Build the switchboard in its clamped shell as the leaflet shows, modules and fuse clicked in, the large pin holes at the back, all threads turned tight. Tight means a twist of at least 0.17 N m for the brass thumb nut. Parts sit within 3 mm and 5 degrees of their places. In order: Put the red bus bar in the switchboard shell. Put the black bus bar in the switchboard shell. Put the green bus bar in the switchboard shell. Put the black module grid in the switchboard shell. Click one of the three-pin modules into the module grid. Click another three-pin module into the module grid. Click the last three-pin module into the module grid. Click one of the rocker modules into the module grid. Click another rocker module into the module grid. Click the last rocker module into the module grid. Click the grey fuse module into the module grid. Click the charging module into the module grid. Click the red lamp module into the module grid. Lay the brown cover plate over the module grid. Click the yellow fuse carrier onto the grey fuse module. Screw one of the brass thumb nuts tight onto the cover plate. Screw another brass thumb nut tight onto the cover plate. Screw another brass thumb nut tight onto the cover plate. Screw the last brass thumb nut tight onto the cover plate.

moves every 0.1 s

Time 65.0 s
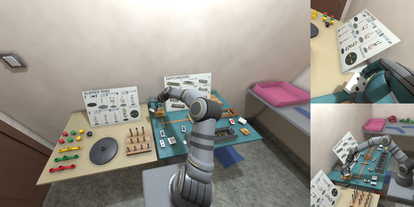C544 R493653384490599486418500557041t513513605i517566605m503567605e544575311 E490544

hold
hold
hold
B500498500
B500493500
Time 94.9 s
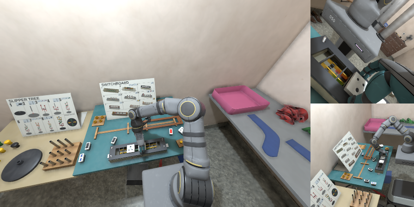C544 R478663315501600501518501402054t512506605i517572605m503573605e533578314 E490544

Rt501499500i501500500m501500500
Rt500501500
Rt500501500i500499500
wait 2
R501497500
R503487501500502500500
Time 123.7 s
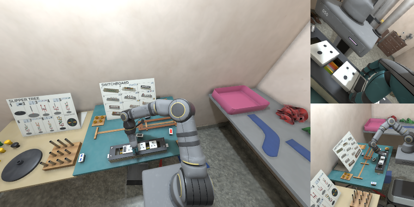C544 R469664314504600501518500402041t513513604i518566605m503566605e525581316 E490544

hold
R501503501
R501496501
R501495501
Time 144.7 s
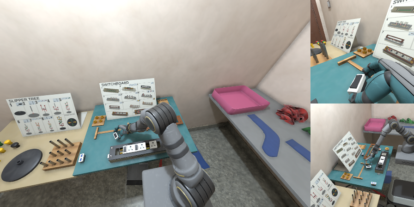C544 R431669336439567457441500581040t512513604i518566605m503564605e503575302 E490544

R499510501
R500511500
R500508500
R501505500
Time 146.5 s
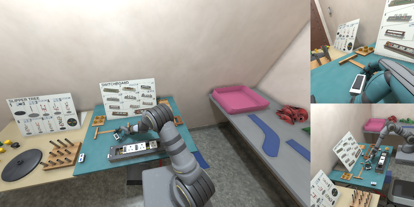C544 R431673336435560452440499580059t512504605i518575605m503574605e502580306 E490544

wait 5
R501498500
R501490500
R501482500
R501475501
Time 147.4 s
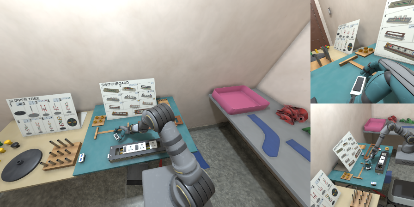C544 R431670336435560452440499580059t512504605i518575605m503574605e503578305 E490544

R501472500e505483486
R500467500501500499500
R500467498502502497500
R501480494507508490500t501504500i500497500m500498500
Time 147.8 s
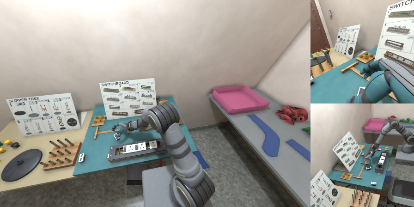C544 R431660336436561453441499581059t512504605i518575605m503574605e506572300 E490544

R502499489512513481500t501501500i500499500m501500500
R502513487517516472500t501506500i500496500m500498500
R501518488519514465500t500499500i500501500m500501500
R498512492519505462500
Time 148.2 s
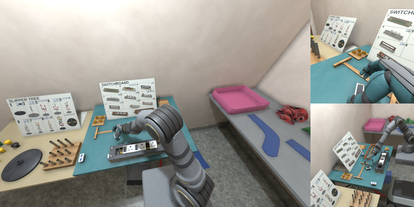C544 R431662334450583476455498589053t513507605i518572605m503573605e503565287 E490544

R495503498519495462500m500501500
R494494505518488466500
R493492509517485471500
R495498508513487480500
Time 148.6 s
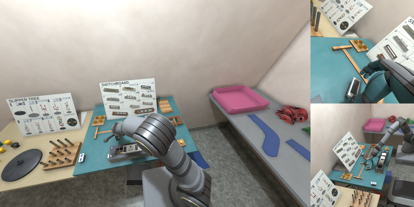C544 R431663335489599493446500584057t513505605i518574605m503574605e498565280 E490544

R497506505508491488500
R500508503504496494500
hold
hold
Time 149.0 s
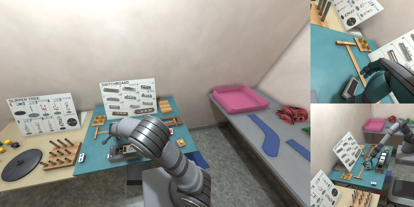C544 R430665336500600500440500580057t513505605i518574605m503574605e495567280 E490544

hold
hold
R500507500500496500500t500502500i500499500m500499500
R499514500499493500500t500508500i500495500m500497500
R499517500t500503500i500498500m500499500
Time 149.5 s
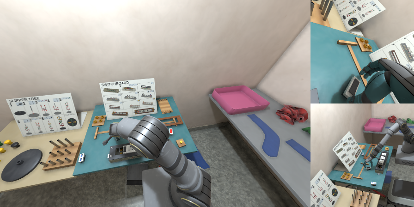C544 R430667336500600500437500578054t513507605i518573605m503573605e495568281 E490544

R500515500500496501500t500509500i500494500m500496500
R501510500t500502500i500497500m500496500
Rt500507500i500491500m500490500
Rt500502500i500498500m500496500
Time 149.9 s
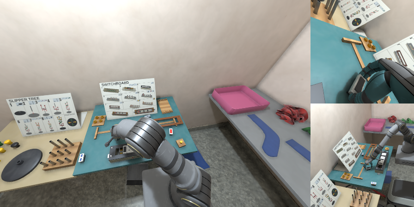C544 R430671336500600500434500575045t513511605i518568606m503569605e492570281 E490544

Rt501516497i499490499m500497499
Rt502529492i499483497m500494498
R501498500t503535489i499478495m500491498
R500487500m500490497
R500475501t503535488i500475493m500487497
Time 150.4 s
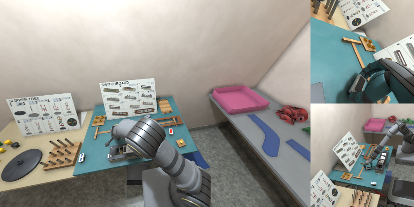C544 R430670336500600500434500575041t513514604i517567606m503568605e493569281 E490544

R501464501
R502458500
R503456499499498500500
R506456497499495499500
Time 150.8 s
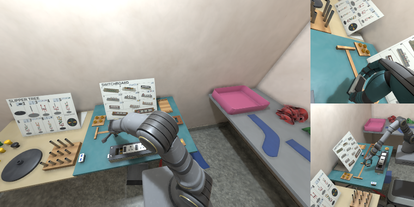C544 R430657336499600500434499575041t512514605i519566605m503568605e502564282 E490544

R513457493499489500500
R519456488500483500500
R527453483500477500500
R533449480500472499500
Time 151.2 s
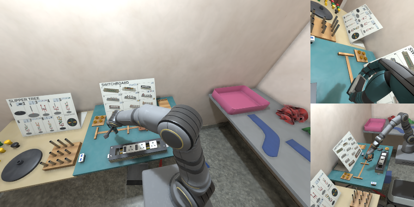C544 R436642332500600500422500563041t512514605i519566605m503568605e516557281 E490544

R536453479500467499500
R535460479500464500500
R534469481499461501500
R534480484499456501500
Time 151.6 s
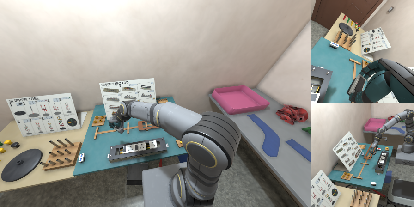C544 R448628325501600501404501528041t512514605i519566605m503568605e526553270 E490544

R535493487499452501500
R535506491499450501500
R534517494499450500500
R534523495499450500500
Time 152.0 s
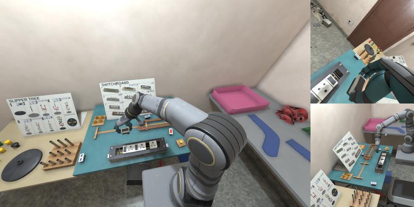C544 R459629321500600501404500472041t512514605i519566605m503568605e528553273 E490544

R534526496499450500500
R534527496499450500500t505536487i498476494
R534527496499450499500
R533527496499450499500
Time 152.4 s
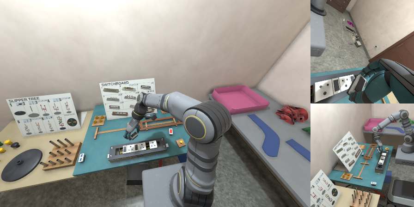C544 R470637319499600501436500424041t513514605i517567605m503567605e530557286 E490544

R533527496500450499500
R533526496500451499500
R531526496500453499500
R527525496500459499500
